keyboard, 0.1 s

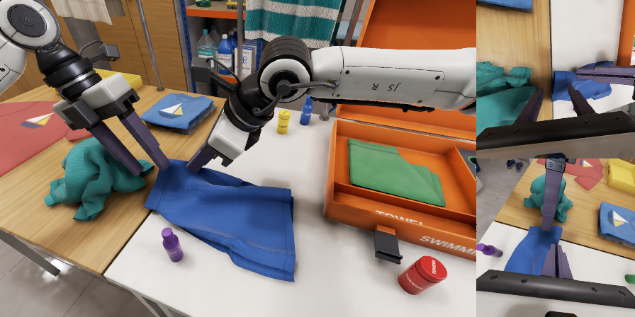R -87 306 324, -56 80 21, 24 -9 97, 4. L -178 301 313, 38 92 -8, 90 -39 -19, 62. Base. Head -5 42. Camera 1177, 0 67 74, 100 0 0

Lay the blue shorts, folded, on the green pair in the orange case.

R> d1 r2 w1 z2 L> a1 f1 w1 k1 l1
